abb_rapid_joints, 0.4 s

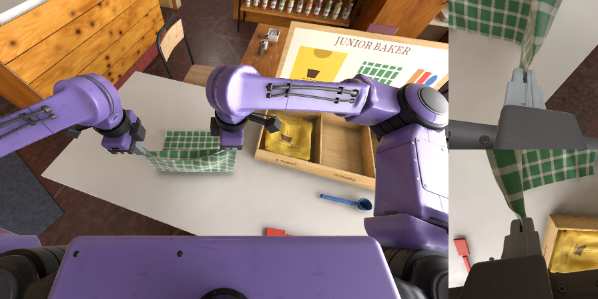R joints 94 26 100 119 -43 -122 46, 363 -15 227, 8 0 -100, 100 -1 8, 2. L joints 94 76 98 138 -45 -117 12, 363 239 207, 8 0 -100, -100 -1 -8, 3. Torso joints 701. Base. Head 0 60. Camera 116 0 639, 50 0 -87, 0 -100 0
T_ROB_R: MoveAbsJ [94.3,26.2,99.8,119.3,-43.3,-121.8,45.8], vmax, fine, tool0;
T_ROB_R: g_MoveTo 1.7;
T_ROB_L: MoveAbsJ [93.8,75.8,98.4,137.8,-45.0,-117.3,11.9], vmax, fine, tool0;
T_ROB_L: g_MoveTo 2.7;
Set_torso [700.6];
Set_base [0.0,0.0,0.0];
Set_head [0.0,60.3];

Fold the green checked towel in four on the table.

T_ROB_R: MoveAbsJ [88.4,26.5,98.2,123.5,-47.1,-119.6,47.8], vmax, fine, tool0;
T_ROB_R: g_MoveTo 0.5;
T_ROB_L: MoveAbsJ [89.1,78.7,95.2,142.2,-50.2,-113.1,11.0], vmax, fine, tool0;
T_ROB_L: g_MoveTo 4.3;
Set_head [0.0,60.1];
